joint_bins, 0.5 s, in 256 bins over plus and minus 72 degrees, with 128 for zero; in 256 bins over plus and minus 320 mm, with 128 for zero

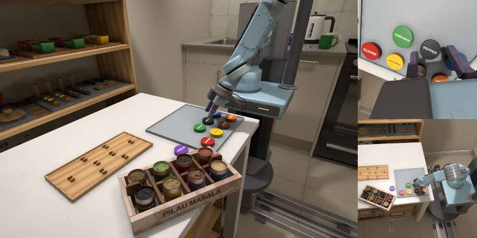R joints -42 40 -39 138 2 -2 67, 446 -5 55, 26 -35 -90, -82 -57 -1, 54. Torso joints 460. Base. Camera 1078 299 400, -72 -52 -46, -56 82 -3

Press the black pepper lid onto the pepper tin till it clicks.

132 135 133 127 132 121 131 190 128 128 128 128
